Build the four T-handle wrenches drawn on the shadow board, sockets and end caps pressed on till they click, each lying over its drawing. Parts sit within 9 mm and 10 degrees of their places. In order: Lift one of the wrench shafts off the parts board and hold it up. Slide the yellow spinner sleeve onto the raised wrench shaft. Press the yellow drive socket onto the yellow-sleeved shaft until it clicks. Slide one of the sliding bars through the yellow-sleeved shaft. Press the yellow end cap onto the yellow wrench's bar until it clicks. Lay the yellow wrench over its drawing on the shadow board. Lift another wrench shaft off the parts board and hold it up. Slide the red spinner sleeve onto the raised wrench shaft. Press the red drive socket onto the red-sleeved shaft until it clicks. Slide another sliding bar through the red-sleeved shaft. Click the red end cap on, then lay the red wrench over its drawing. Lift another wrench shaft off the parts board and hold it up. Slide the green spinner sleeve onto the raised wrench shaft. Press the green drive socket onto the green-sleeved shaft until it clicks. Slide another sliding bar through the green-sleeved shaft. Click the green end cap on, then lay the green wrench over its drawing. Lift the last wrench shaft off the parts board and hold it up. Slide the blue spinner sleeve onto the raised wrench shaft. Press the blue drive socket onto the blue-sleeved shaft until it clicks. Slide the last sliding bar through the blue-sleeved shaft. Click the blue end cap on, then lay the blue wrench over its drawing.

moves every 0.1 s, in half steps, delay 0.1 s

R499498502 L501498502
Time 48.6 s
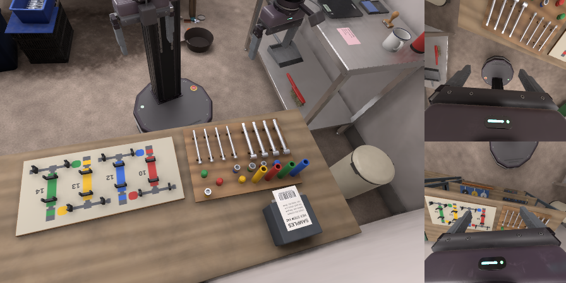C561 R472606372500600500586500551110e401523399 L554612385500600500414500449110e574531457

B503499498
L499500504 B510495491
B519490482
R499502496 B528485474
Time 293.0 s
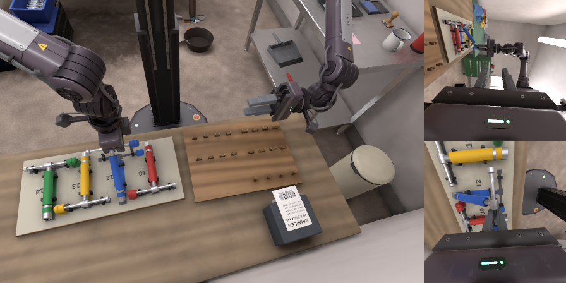C561 R454656323501600500473500596007e393544332 L537620340403500476500400500031e596577428

R495536511
R495534513e504534501
R495530513e497534503
R492526515e499530504
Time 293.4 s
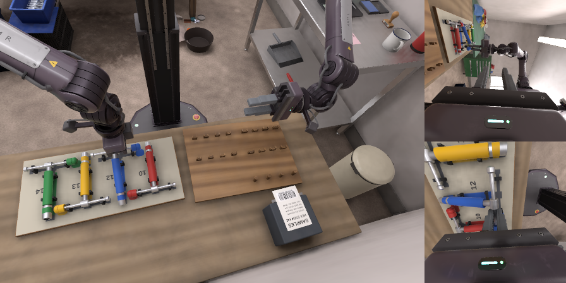C561 R454664325501600500473500596007e394550332 L537620340403500476500400500031e596577429

R495522513
R495520511
R496518507
R499516506
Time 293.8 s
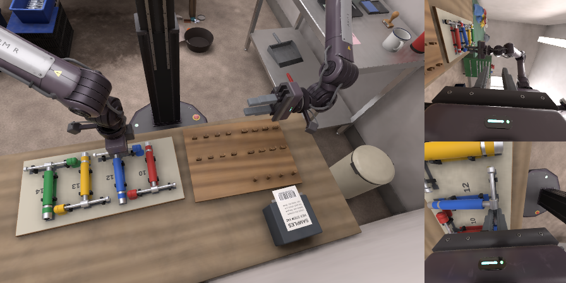C561 R453670327501600500473500596007e393555333 L537620340403500475500400500031e596577429

R499512504
R498508501500500500512
hold
R497500503
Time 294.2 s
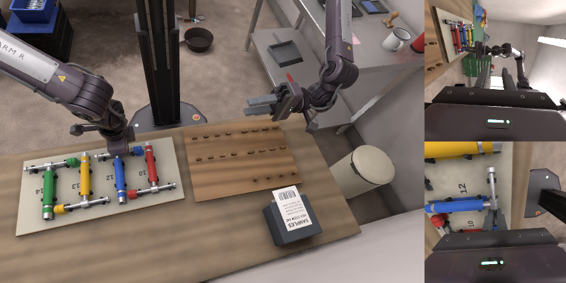C561 R453673328501600500473500596007e394557333 L537620340403500476500400500031e596577429

hold
hold
hold
hold
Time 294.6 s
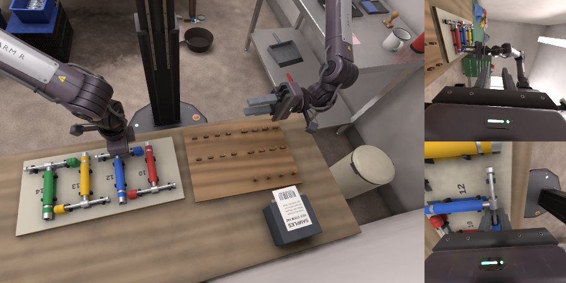C561 R453674328501600500473500596019e394557333 L537620340403500476500400500031e596577429

hold
R500478502
R500452502
R497424503
R496406507500500500540e478450505
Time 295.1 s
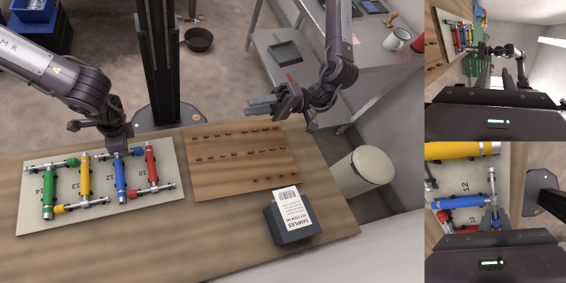C561 R453669328501600500473500596019e392555333 L537620340403500476500400500031e596577429

R495398513500500500540e478444507
R493402519502500500540
R493418519502500500540
R494436515
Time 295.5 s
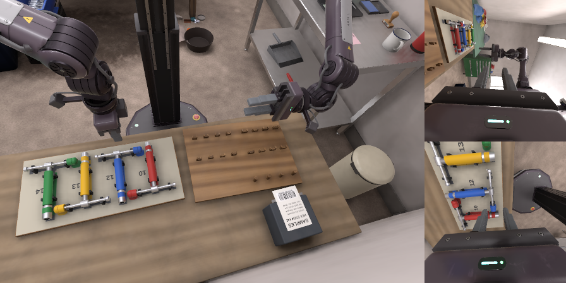C561 R452645331501600500473500596042e386543335 L537620340403500476500400500031e596577428

R498456510
R498472508
R497486503
hold
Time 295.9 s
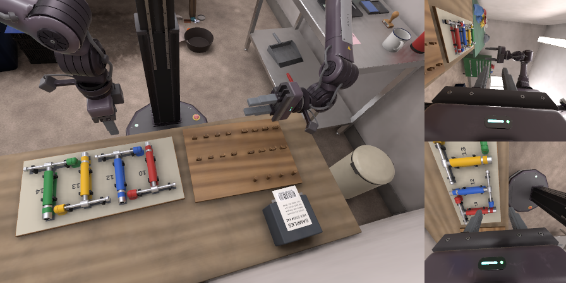C561 R452636333501600501473500596060e383539337 L537620340403500476500400500031e596577428

hold
hold
hold
R499500504
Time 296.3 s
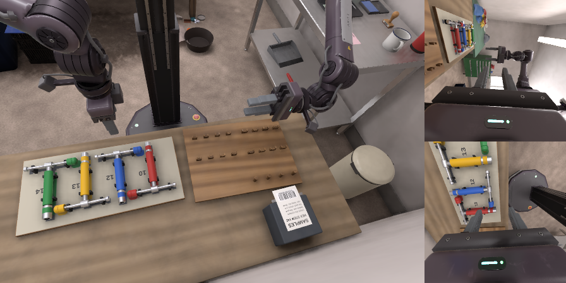C561 R452636333501600501473499596060e383538337 L537620340403500476500400500031e596577428

hold
hold
hold
hold
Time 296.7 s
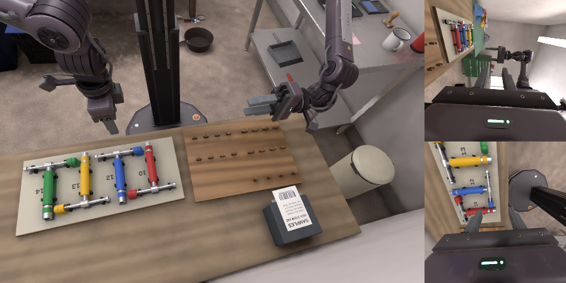C561 R452636333501600501473499596060e383539337 L537620340403500476500400500031e596577428

done
